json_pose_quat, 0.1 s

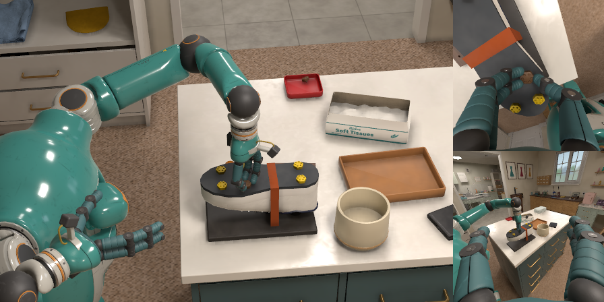R 283 -250 450, 54 84 -7, 84 -54 1, 126, tips 0 -75 146, 12 74 147, -12 74 147. L 443 162 161, 0 0 -100, -35 -94 0, 14, tips 0 16 146, 12 -15 147, -12 -16 146. Base. Camera 603 -1137 1364, -12 75 -65, 99 12 -4
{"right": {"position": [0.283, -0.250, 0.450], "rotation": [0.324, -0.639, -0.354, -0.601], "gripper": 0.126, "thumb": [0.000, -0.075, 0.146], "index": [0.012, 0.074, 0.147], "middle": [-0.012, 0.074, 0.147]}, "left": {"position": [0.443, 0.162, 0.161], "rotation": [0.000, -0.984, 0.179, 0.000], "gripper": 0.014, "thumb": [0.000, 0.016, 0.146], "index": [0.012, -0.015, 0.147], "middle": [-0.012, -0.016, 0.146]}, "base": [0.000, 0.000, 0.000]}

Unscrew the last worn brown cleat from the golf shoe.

{"right": {"position": [0.283, -0.251, 0.450]}, "left": {"position": [0.445, 0.162, 0.162], "rotation": [0.000, -0.997, -0.077, 0.000], "gripper": 0.000, "thumb": [0.000, 0.005, 0.142], "index": [0.012, -0.006, 0.144], "middle": [-0.012, -0.008, 0.144]}}
